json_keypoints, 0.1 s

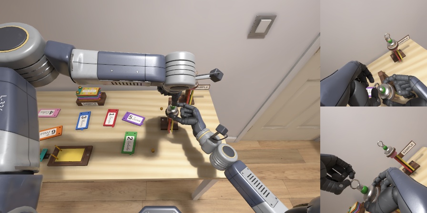R 480 -55 200, 37 93 1, 93 -37 -1, 23, tips 16 20 125, 17 72 125, 7 45 63, -10 43 56, -22 42 51. L 483 -46 259, 0 -1 -100, -100 -10 0, 5, tips 17 -32 107, 18 -61 108, 6 -43 74, -10 -40 66, -21 -39 60. Base. Head 0 49. Camera 110 0 656, 65 0 -76, 0 -100 0
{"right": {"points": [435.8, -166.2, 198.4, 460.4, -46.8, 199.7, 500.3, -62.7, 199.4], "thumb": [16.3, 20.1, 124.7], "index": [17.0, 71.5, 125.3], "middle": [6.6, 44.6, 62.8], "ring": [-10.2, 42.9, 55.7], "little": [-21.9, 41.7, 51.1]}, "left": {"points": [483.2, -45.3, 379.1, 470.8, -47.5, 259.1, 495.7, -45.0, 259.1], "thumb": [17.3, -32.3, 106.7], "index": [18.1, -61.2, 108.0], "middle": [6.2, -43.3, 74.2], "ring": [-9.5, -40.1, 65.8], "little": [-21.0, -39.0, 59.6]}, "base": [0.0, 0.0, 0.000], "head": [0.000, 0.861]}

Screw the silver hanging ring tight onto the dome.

{"right": {"points": [436.2, -166.6, 197.6, 467.8, -50.0, 198.7, 493.6, -60.3, 198.5], "thumb": [14.9, 50.8, 115.5], "index": [19.7, 41.2, 114.2], "middle": [6.6, 44.6, 62.7], "ring": [-10.4, 43.1, 55.3], "little": [-21.2, 40.8, 51.9]}, "left": {"points": [482.7, -47.1, 376.1, 471.8, -53.4, 256.0, 493.8, -40.1, 256.1], "index": [18.0, -61.0, 107.7], "middle": [5.8, -43.6, 73.5], "little": [-21.5, -39.3, 59.4]}, "base": [0.1, 0.1, 0.000]}
